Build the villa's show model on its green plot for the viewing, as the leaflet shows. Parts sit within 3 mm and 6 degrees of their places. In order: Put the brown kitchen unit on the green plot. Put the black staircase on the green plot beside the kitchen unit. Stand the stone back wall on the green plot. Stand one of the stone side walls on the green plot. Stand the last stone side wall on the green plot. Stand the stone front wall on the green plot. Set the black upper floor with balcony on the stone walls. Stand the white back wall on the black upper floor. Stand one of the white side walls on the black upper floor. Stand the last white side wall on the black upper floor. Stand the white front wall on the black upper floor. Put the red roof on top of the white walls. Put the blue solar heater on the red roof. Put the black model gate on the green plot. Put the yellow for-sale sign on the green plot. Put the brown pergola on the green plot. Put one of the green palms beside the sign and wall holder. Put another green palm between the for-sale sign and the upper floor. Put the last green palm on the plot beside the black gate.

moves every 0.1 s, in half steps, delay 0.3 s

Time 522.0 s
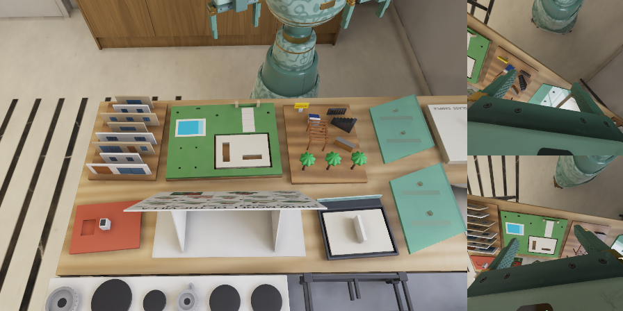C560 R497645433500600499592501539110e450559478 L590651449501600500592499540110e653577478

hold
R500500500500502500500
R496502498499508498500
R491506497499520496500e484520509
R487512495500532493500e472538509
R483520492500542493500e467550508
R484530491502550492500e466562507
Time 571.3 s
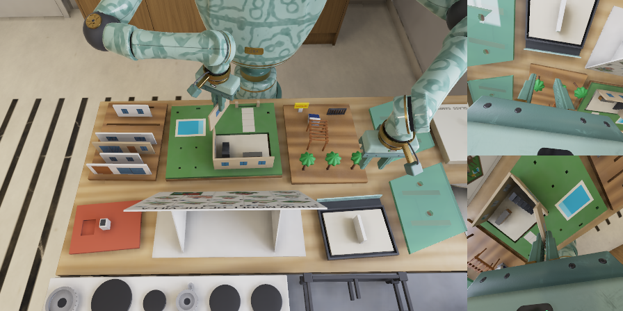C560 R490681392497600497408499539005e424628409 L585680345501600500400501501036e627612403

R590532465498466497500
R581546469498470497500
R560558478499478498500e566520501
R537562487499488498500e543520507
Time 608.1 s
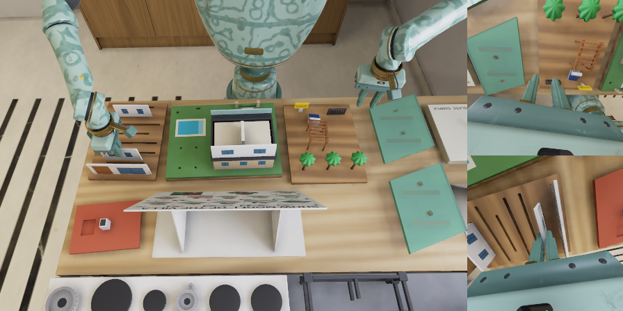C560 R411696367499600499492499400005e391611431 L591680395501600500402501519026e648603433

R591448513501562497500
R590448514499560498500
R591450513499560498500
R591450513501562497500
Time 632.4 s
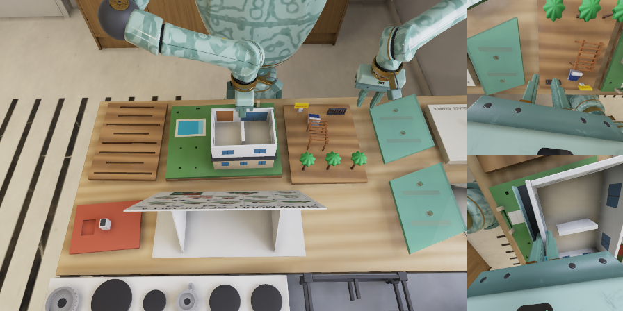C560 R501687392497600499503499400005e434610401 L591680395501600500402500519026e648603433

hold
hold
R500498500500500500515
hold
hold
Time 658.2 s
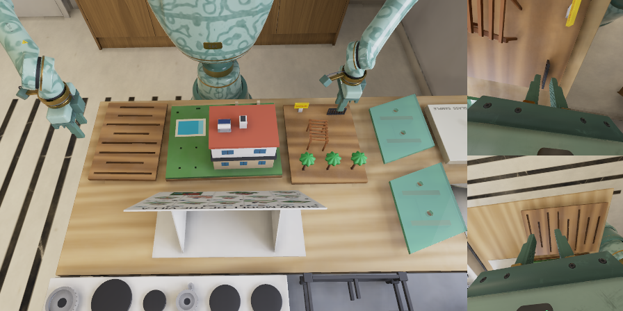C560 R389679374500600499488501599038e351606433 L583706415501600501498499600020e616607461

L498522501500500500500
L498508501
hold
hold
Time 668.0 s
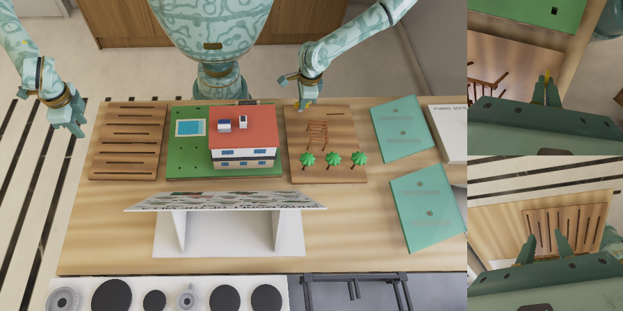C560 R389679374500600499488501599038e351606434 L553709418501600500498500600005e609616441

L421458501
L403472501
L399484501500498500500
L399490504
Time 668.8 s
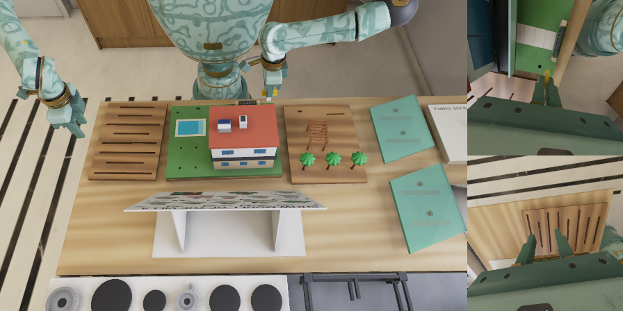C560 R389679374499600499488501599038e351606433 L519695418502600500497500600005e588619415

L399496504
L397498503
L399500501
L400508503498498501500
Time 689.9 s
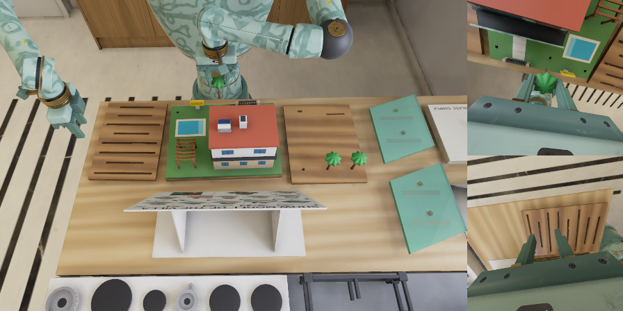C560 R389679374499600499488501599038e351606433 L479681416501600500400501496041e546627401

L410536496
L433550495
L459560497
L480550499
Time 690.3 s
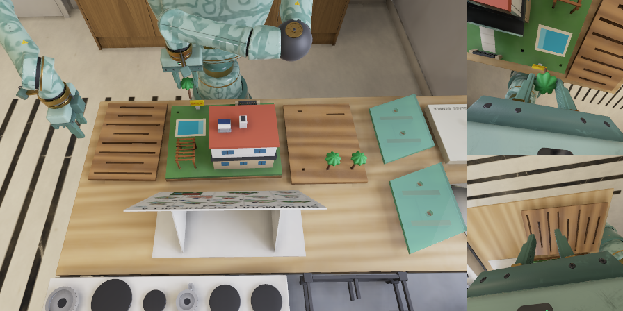C560 R389679374499600499488501599038e351606433 L459683415502600501400502496041e528626401

L494534499
L501518497
hold
hold
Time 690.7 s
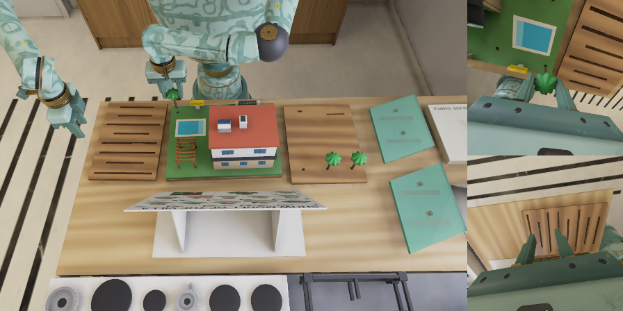C560 R389679374499600499488501599038e351606433 L448695415501600501400501496041e518633406

hold
L501502502
L501506502499500498500
L501510502
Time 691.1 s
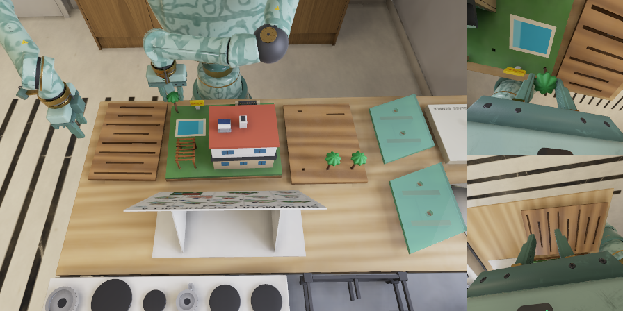C560 R389679374500600499488501599038e351606433 L448696415501600501400501496041e519633406

L501510502
L501510502
L502510499
L500508500
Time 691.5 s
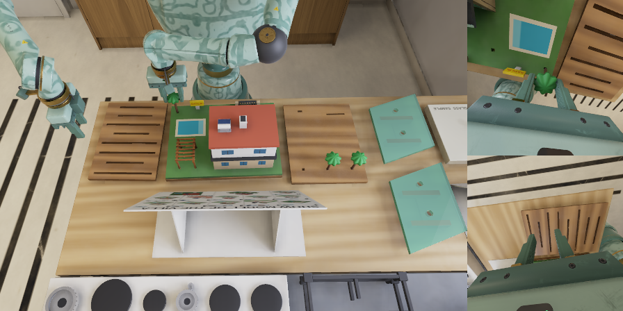C560 R389679374500600499488501599038e351606434 L448698415502600500400502496041e518634406

L500508500
L501508502
hold
hold
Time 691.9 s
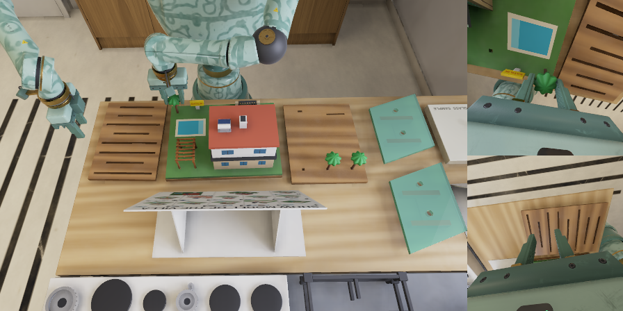C560 R389679374500600499488501599038e351606433 L448701415502600500400502496041e518635407

L500500500500500500517
hold
hold
hold
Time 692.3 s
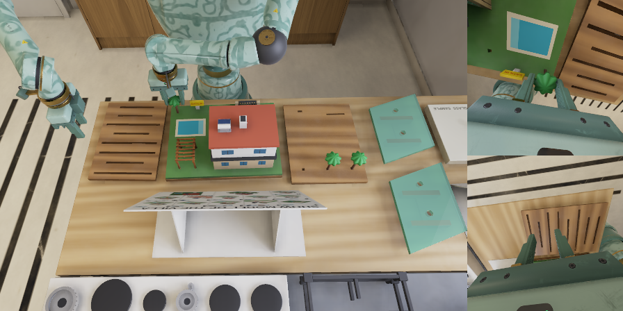C560 R389679374500600499488501599038e351606433 L448701415502600500400502496042e518635407

L500498500
L501488502
L501476502
L501460502
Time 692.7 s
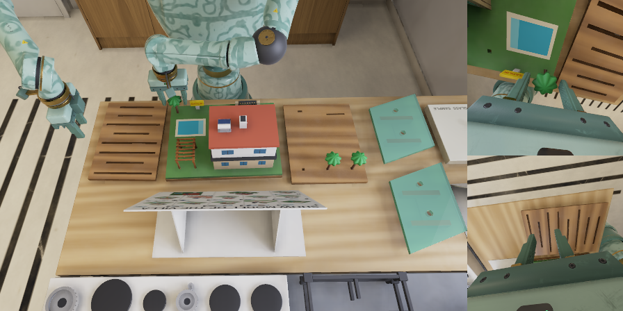C560 R389679374500600499488501599038e351606433 L448701415502600500400502496058e518635407

L503446501
L522448497
L545458496
L574470495
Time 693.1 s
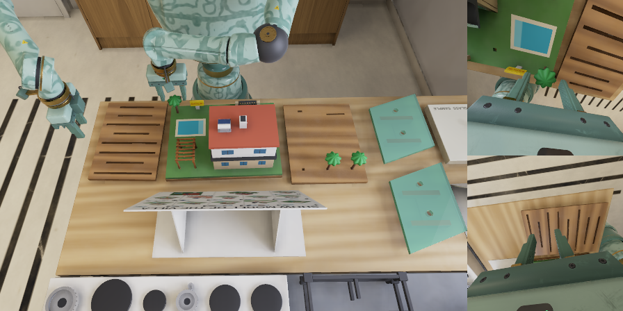C560 R389679374500600499488501599038e351606433 L448693415501600500400501496058e519631405

L595482493
L602490490
L605494491
L605498491e605496508
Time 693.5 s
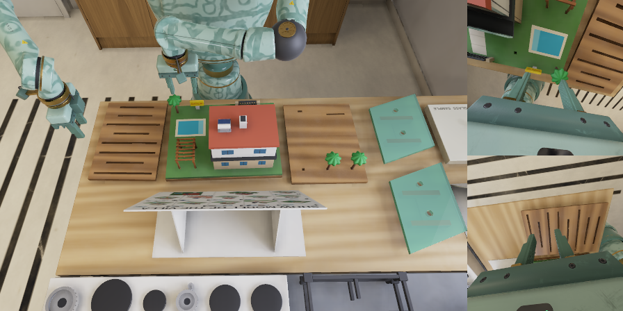C560 R389679374500600499488501599038e351606434 L463686414501600500400501496058e533626400

L608500491
L608500491
L608498491
L609498493502502499500
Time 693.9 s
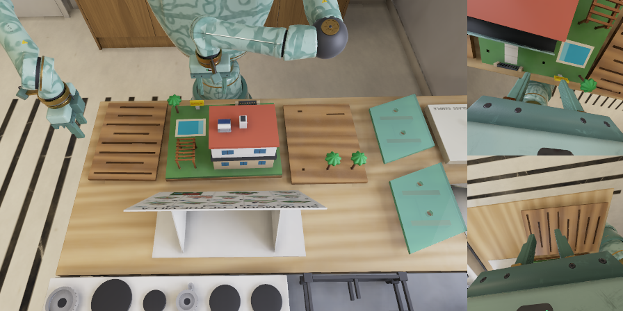C560 R389679374500600499488501599038e351606434 L487685412501600500400501496058e557625402

L606500492
L606500488
L604498485
L602498479
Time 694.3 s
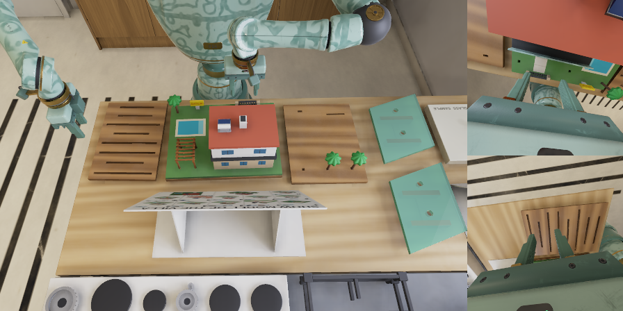C560 R389679374500600499488501599038e351606434 L511684410501600501400501497058e582620411

L601498470
L594496457499502498500
L591496445
L581496435
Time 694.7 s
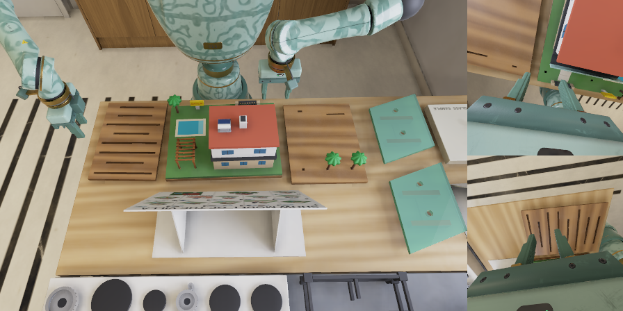C560 R389679374500600499488501599038e351606434 L533684405501600501400501497058e600615427

L573496426
L566496416
L558500412
L551506409
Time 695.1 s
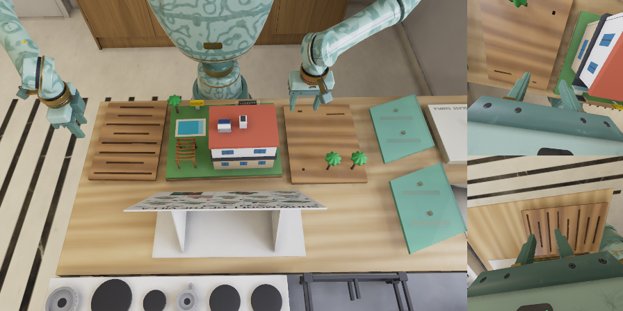C560 R389679374500600499488501599038e351606434 L552683391501600501400501498058e606611434

L550512410
L543526422
L531540440497502499500
L518540463
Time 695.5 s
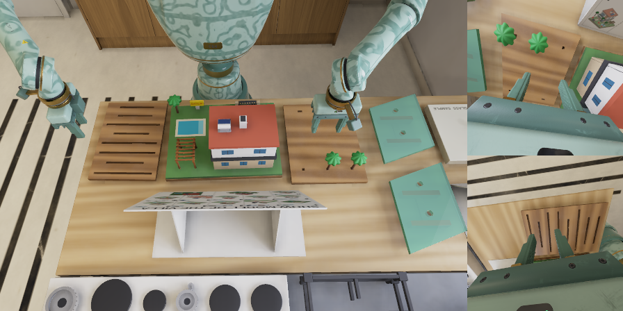C560 R389679374499600499488501599038e351606434 L565685371501600502400501498058e602611429

L506532484
L498520497
L498506501
hold
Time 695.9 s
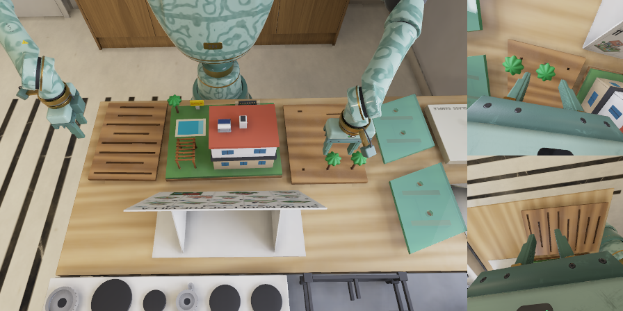C560 R389679374499600499488501599038e351606433 L570692362501600501400501498058e598614424

hold
L498516501500498500500
L498534501
L498542501
L500536500
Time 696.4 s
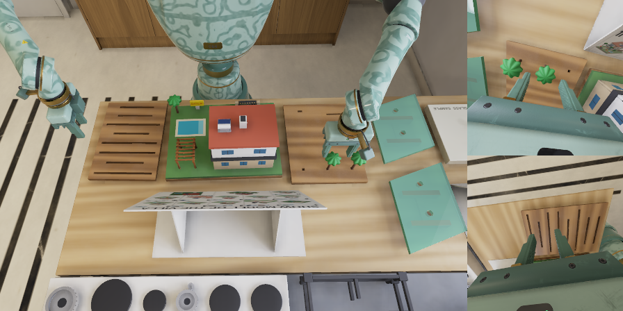C560 R389679374500600499488501599038e351606434 L569694362501600500400501499058e598616424

L501522502
L498508501500500500500
hold
hold
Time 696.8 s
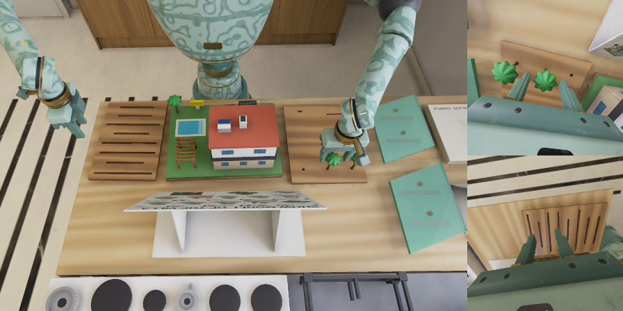C560 R389679374500600499488501599038e351606433 L569702362501600501400501498058e595620423

L501500502500500500478
hold
hold
L500498500
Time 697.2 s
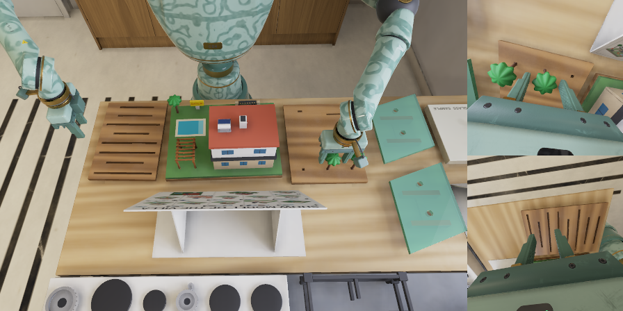C560 R389679374500600499488501599038e351606433 L569703362501600501400501498058e595620423

hold
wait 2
L500488500
L499476503
L500466517
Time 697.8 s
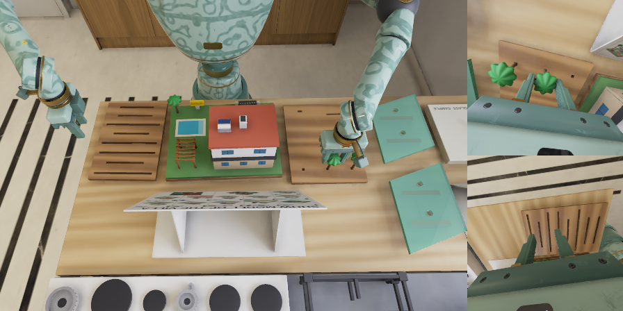C560 R389679374500600499488501599038e351606433 L569703362501600501400501498041e595620423

L499460534
L499466562
L498476586e545476554
L497484599e545476562
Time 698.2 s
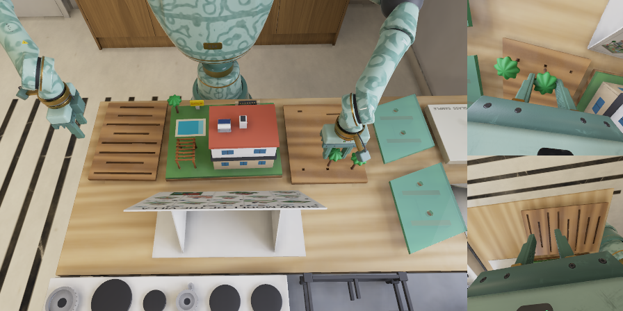C560 R389679374500600499488501599038e351606433 L569696366501600500400501498041e599617426

L494492604
L489496604
L482496605503498501500
L465496597
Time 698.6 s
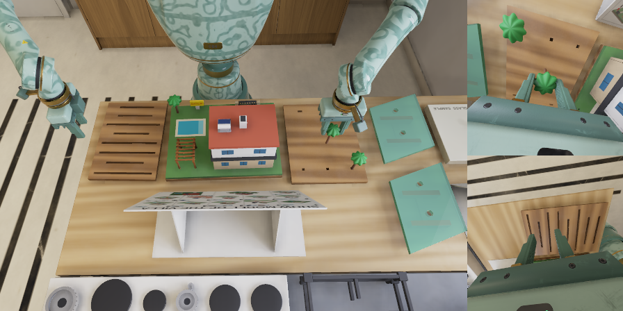C560 R389679374500600499488501599038e351606433 L568692383501600500400501498041e607613436

L448498587
L427498567
L412498548
L404498530
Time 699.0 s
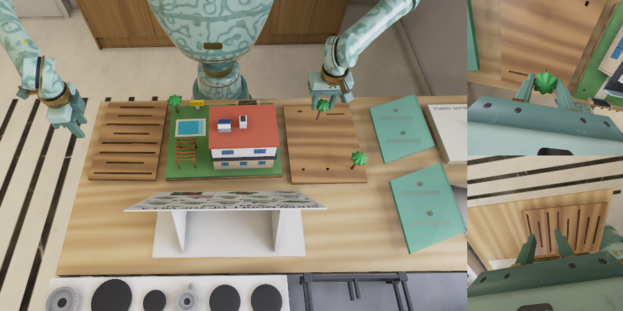C560 R389679374500600499488501599038e351606434 L561691407501600500400501497041e613612449

L399498516
L396498504e434528407
L397498498
L396498496501498502500
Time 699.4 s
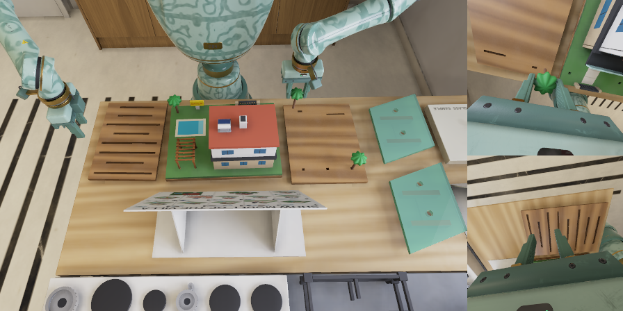C560 R389679374499600499488501599038e351606433 L543691414501600501400501497041e608616440

L397498498
L396496496
L396498496
L394502498
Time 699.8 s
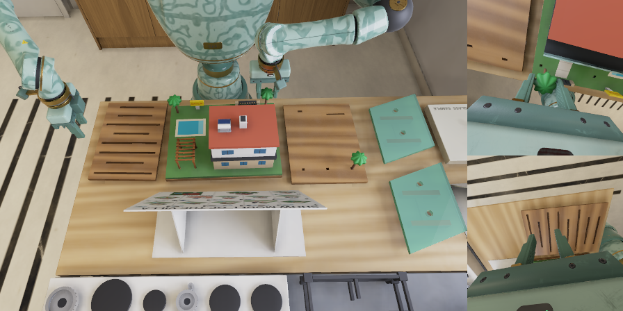C560 R389679374499600499488501599038e351606433 L519691413501600501400501496041e592623421

L398506497
L408512497
L426518498
L453522498
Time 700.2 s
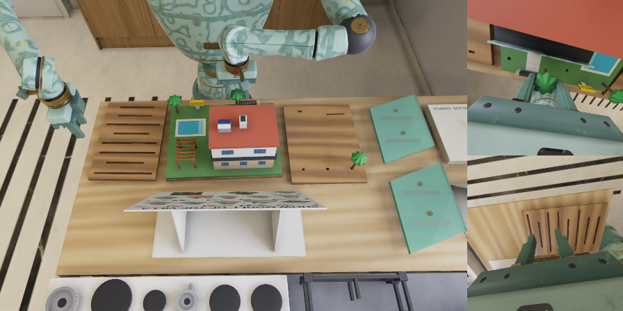C560 R389679374499600499488501599038e351606433 L493692412501600501400501496041e564629405

L480520499
L496512501
hold
hold
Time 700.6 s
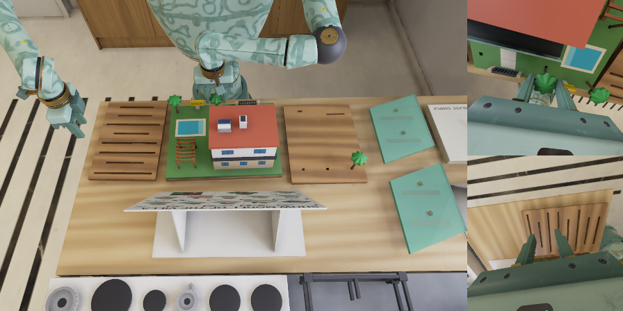C560 R389679374500600499488501599038e351606433 L482696412501600501400501496041e553633404

L500500500
hold
L501504502
L501508502497498499500
L500510500
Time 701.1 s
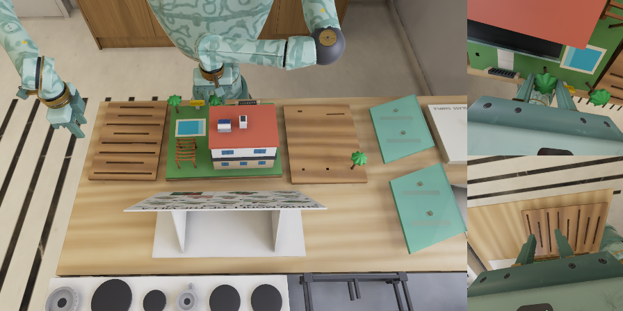C560 R389679374500600499488501599038e351606433 L482697412501600501400501496041e553633404

L501510502e498494497
L501510502e498488494
L500508500e498492497
L502508499e499498498
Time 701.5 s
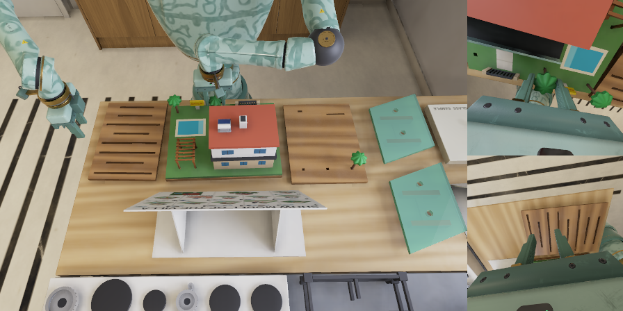C560 R389679374500600499488501599038e351606433 L482699412501600500400501495041e552634404

L500508500
L500506500
L501502502
hold
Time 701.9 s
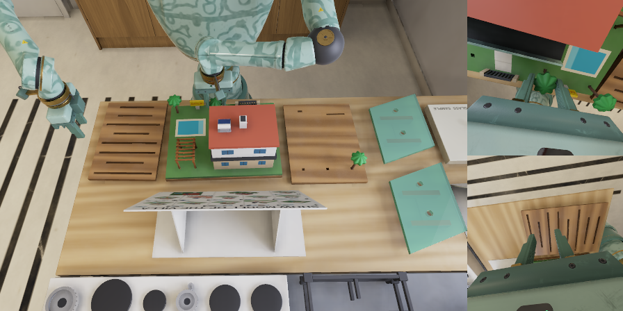C560 R389679374500600499488501599038e351606433 L482701412501600500400501495041e552633404

hold
L501500502500500500517
hold
hold
hold
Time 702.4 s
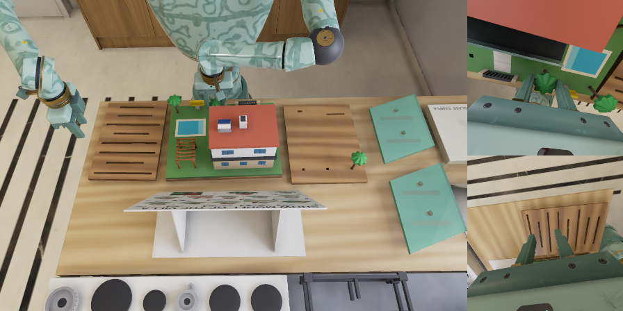C560 R389679374500600499488501599038e351606434 L482701412501600500400501495041e552633404

L500498500
L500488500
L500474500
L500456500
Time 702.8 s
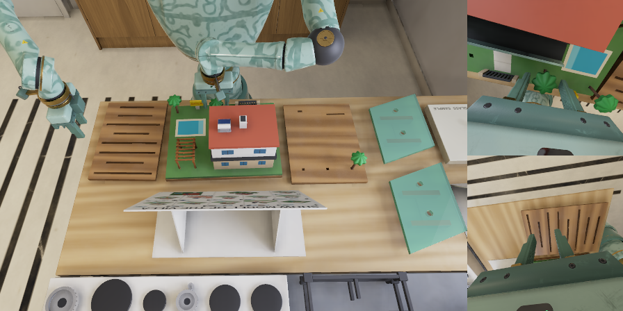C560 R389679374500600499488501599038e351606434 L482701412501600500400501495058e552633404

L506444501
L528448498
L554462494
L580476493
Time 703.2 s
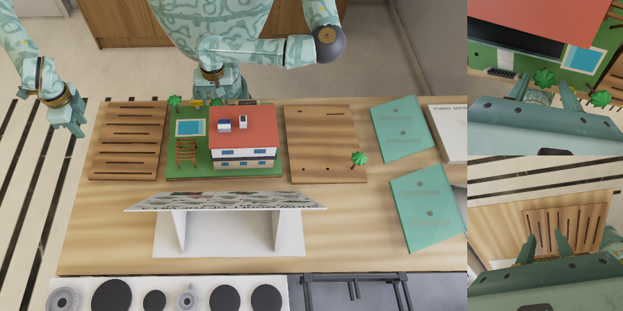C560 R389679374500600499488501599038e351606434 L482694412501600500400501495058e553628402

L601486491
L608494491
L611498492502502499500
L610500490
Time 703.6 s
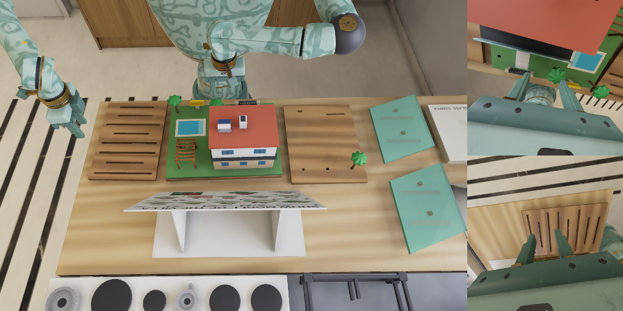C560 R389679374500600499488501599038e351606434 L496686410500600500400500495058e570622405

L607500490
L610502490
L608502491
L609500486
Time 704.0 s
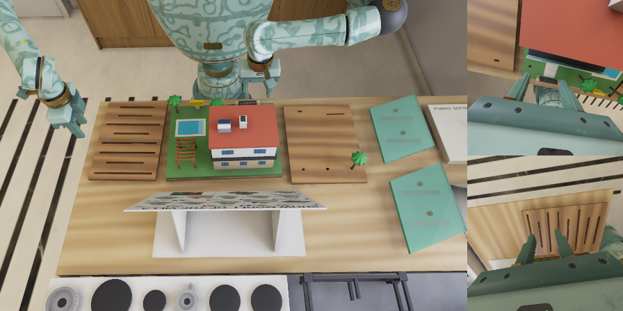C560 R389679374500600499488501599038e351606434 L520686408500600500400500496058e593617419

L607500480
L602502471
L598502459499502498500
L595500447
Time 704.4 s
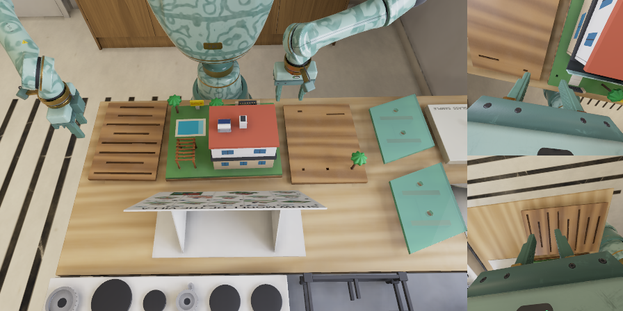C560 R389679374500600499488501599038e351606434 L542686406500600501400500496058e605613434

L587500436
L576502424
L565502414e485494464
L555502407
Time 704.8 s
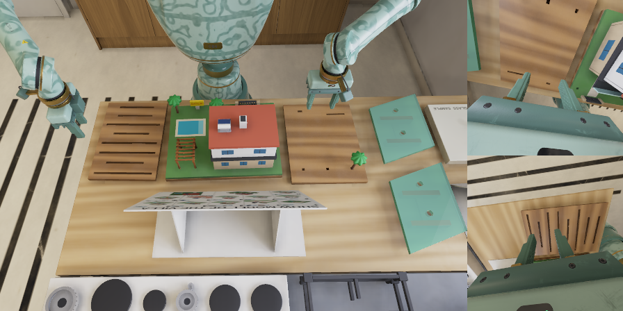C560 R389679374500600499488501599038e351606434 L566687396500600501400500497058e612609446

L549506406
L542516413
L536522425
L522524451
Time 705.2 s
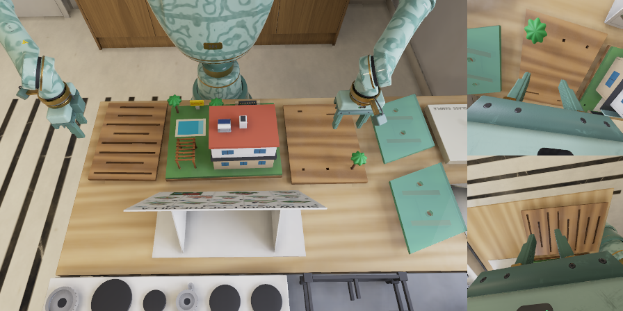C560 R389679374499600499488501599038e351606434 L579687379500600501400500497058e609609440

L511524478
L503516493
hold
hold
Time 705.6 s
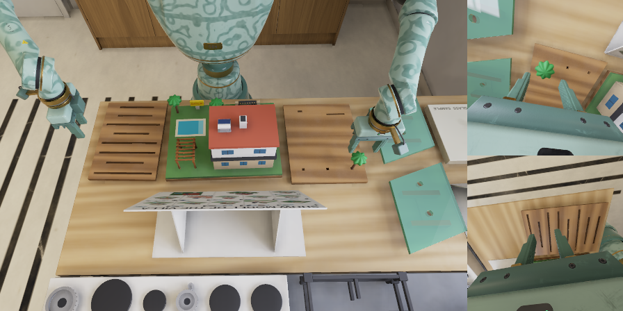C560 R389679374499600499488501599038e351606434 L588692364500600501400500497058e602612429

hold
L499516498
L499532498500502500500
L500538500
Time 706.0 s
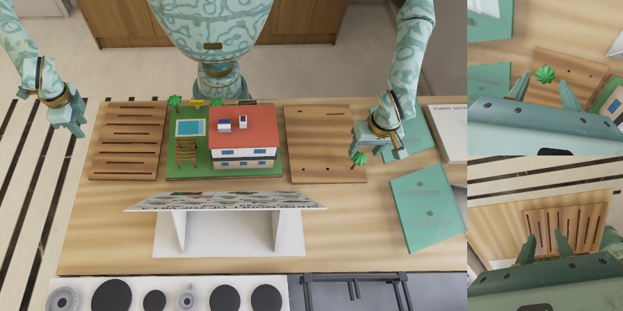C560 R389679374500600499488501599038e351606434 L588694363501600501400501497058e601613428

L499536503
L498522501
L500510500
L500502500
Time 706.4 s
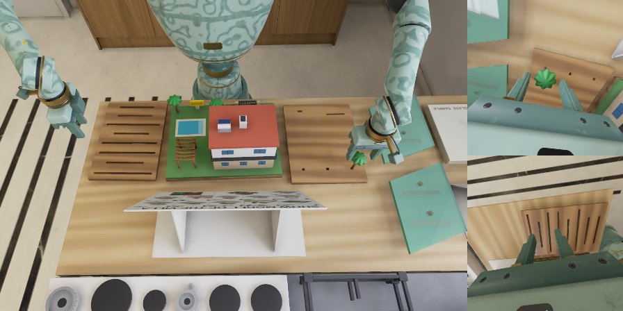C560 R389679374500600499488501599038e351606434 L588701362501600501400501498058e600617427

hold
L498498501500500500478
hold
hold
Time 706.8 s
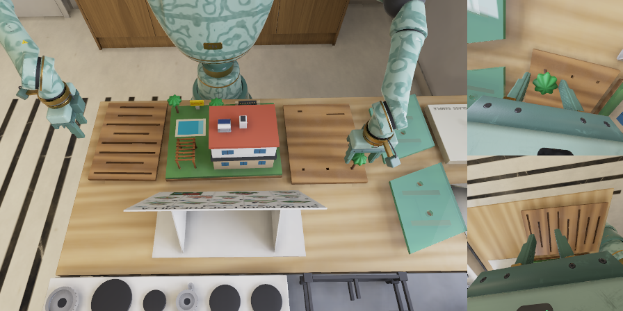C560 R389679374500600499488501599038e351606434 L588703362501600501400501498058e599618426

L501500502
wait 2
L500488500
L499474503
L488464511
